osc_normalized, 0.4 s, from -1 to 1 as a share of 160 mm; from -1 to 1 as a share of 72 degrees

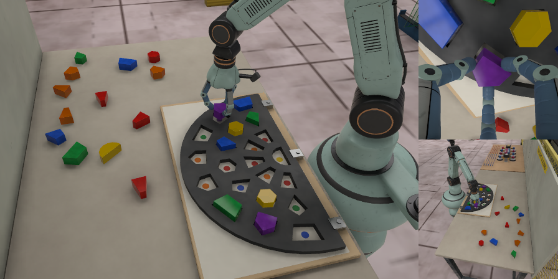R 318 -239 67, 1 0 -100, 77 63 1, 39, tips 0 -27 146, 24 14 146, -24 14 146. Base. Camera 576 585 742, -19 -70 -69, -97 24 2

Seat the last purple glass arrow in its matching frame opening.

[0.001, 0.002, -0.055, -0.007, 0.002, 0.001, 0.66, 0.000, 0.000, 0.000, 0.000, 0.000, 0.000, 0.000, 0.000, 0.000, 0.000, 0.000, 0.000]
